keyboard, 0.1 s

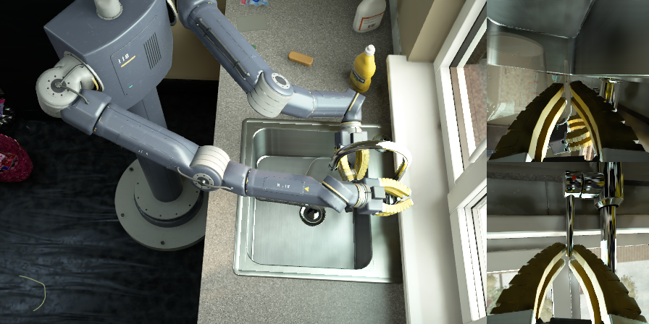R 446 1387 556, 92 39 10, -4 -14 99, 7. L 327 1507 666, 2 37 -93, 97 22 10, 6. Camera 2457, -1 90 44, 100 1 0

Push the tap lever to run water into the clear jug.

R> x7 L> x6
